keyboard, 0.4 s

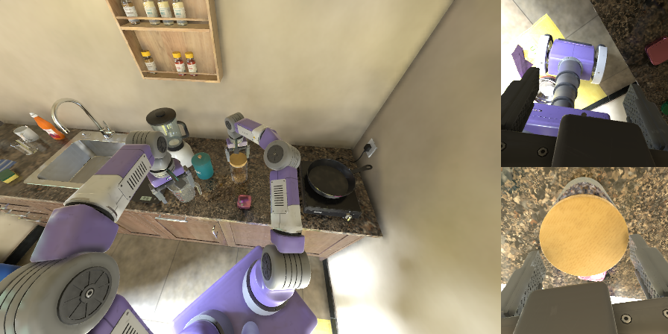R -68 671 609, 0 100 -1, 97 0 24, 94. L -257 515 305, 0 100 0, 78 0 63, 94. Camera 874, 0 78 63, 100 0 0

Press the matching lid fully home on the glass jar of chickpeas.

R> a2 f17 w5 x34
